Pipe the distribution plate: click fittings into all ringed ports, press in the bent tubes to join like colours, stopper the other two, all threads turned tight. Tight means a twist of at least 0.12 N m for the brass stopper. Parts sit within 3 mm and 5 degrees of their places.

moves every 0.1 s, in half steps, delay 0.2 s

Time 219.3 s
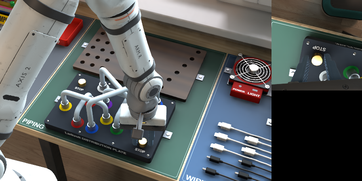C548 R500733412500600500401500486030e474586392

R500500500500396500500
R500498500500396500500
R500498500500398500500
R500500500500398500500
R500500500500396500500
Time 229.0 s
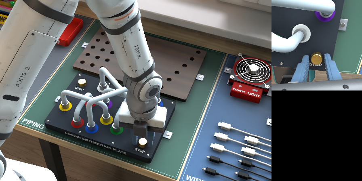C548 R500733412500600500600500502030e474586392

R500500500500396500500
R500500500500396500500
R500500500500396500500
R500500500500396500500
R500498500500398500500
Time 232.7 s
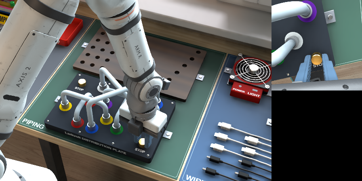C548 R499733412500600500573500432021e474587392

R501498499500606500500
R501498499500606500500
R501498499500604500500
R501498499500604500500
R501498499501606499500
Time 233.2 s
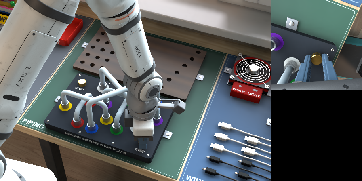C548 R499733412500600500483500401021e474587392

R501498499501606499500
R501498499500606500500
R501496499500606500500
R501496499500606500500
R501496499500606500500
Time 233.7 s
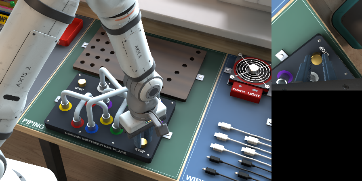C548 R500733412500600500408500460021e474587392

R500496497500606500500
R500496497500606500500
R500496497500586500500
R500496497500544500500
hold
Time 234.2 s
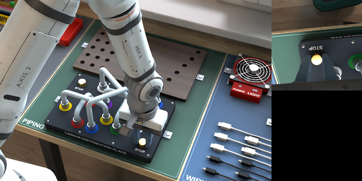C548 R500733412499600500416499554021e475587392

hold
R500496497499500499510
R500496497499500499509
R500496497500498500500
hold
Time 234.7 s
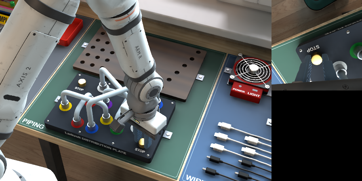C548 R500733412500600500423500564021e474587392

R500500500500498500500
R500500500500486500500
R500500500500468500500
R500500500500438500500
R500500500500412500500
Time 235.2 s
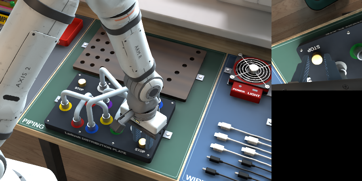C548 R500733412500600500418500557030e474586392

R500500500500400500500
R500500500500398500500
R500500500500396500500
R500498500500396500500
R500498500500398500500
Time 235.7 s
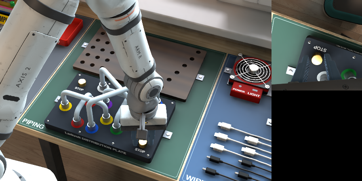C548 R500733412500600500403500476030e474587392

R500500500500398500500
R500500500500396500500
R500500500500396500500
R500500500500396500500
R500500500500396500500
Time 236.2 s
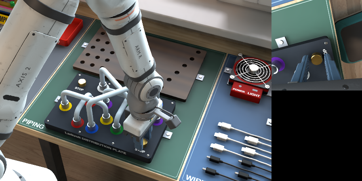C548 R500733412500600500465500406030e474586392

R500500500500398500500
R499498499500398500500
R499498499500396500500
R500500500500396500500
R500500500500396500500
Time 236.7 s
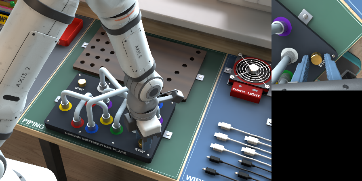C548 R500733412500600500558500418030e474586392

R500500500500396500500
R500500500501398499500
R500500500501398499500
R500500500499396499500
R500500500499396499500
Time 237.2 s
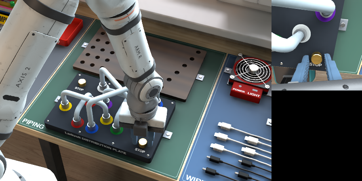C548 R500733412500600501600500501030e474586392

R500500500500396500500
R500498500500396500500
R500498500500398500500
R500500500500398500500
R500500500500396500500
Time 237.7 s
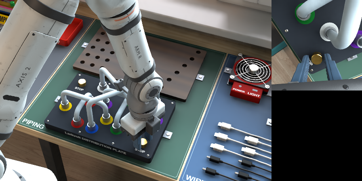C548 R500733412500600500555500584030e474586392

R500500500500398500500
R500500500500418500500
R500500500500442500500
R500500500500470500500
R500498500500490500500
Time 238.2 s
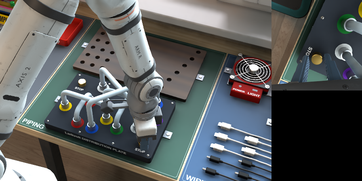C548 R500733412499600500472500596030e474587392

hold
hold
R500500500500500500470
hold
hold
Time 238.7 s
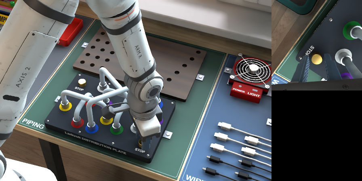C548 R500733412499600500464500593029e474586392

hold
R501500499501504499500
R501500499500522500500
R501500499500546500500
R501500499500574500500
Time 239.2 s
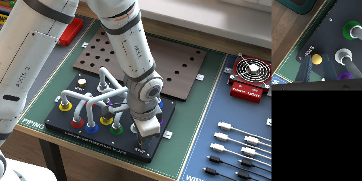C548 R500733412500600500470500595021e474586392

R501500499500596500500
R500500500500608500500
R500500500500612500500
R500500500500610500500
R500500500500610500500
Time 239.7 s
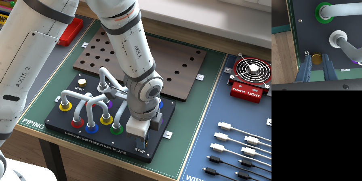C548 R500733412500600500554500584021e474586392

R500500500500610500500
R500500500500610500500
R501500499500610500500
R501500499500610500500
R501500499500610500500
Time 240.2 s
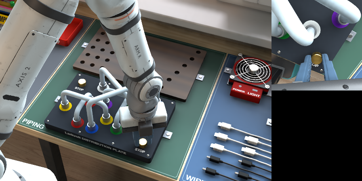C548 R500733412500600500600500497021e474586392

R501500499500610500500
R501500499500610500500
R501500499500610500500
R501500499500610500500
R501498499500610500500
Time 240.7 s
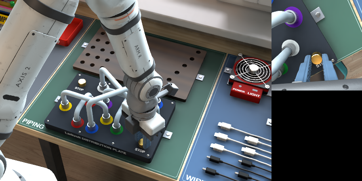C548 R500733412500600500549500413021e474587392

R501498499501610499500
R501498499501610499500
R501498499500610500500
R501498499500610500500
R501498499500610500500
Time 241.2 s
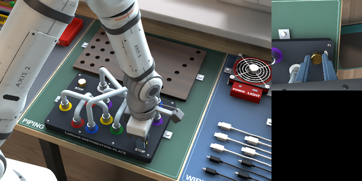C548 R500733412500600500450500413021e474587392

R501498499500610500500
R501498499501610499500
R501498499501608499500
R501498499500582500500
R501498499500550500500
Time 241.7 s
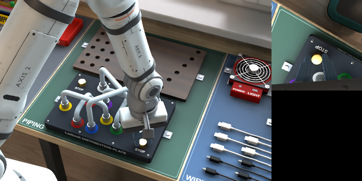C548 R500733412500600500400500497021e474587392

R501498499500524500500
hold
R500498500500504500500
hold
R500498500500502500510
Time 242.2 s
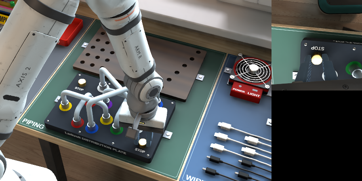C548 R500733412500600500402500520021e474587392

R500498500500502500509
hold
hold
R500498500
R500486500
R500468500
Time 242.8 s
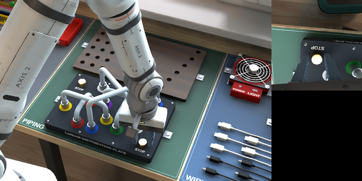C548 R500733412500600500402500521030e474586392

R499446499
R499428499
R500416500
R500410500
R500416500
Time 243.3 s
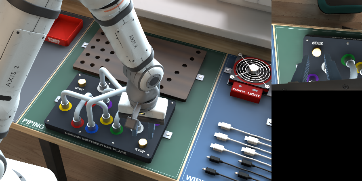C548 R499719412500600500402500521030e464577384

R500426500
R500446500
R500464500
R501482499
hold
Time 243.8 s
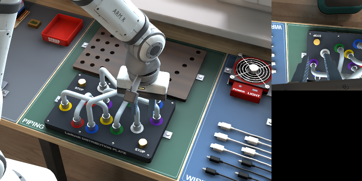C548 R499700412500600500402500521030e452569375

hold
hold
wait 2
R500502503
hold
hold
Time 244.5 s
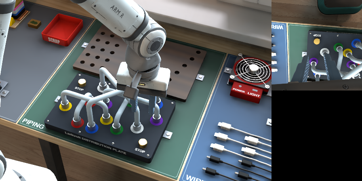C548 R500699412499600500402499521030e452569375

hold
hold
hold
hold
hold
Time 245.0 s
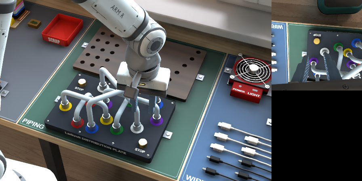C548 R500699412499600500402499521030e452569375

hold
hold
hold
hold
hold
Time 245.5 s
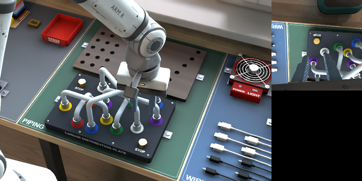C548 R500699412499600500402499521030e452569375

done
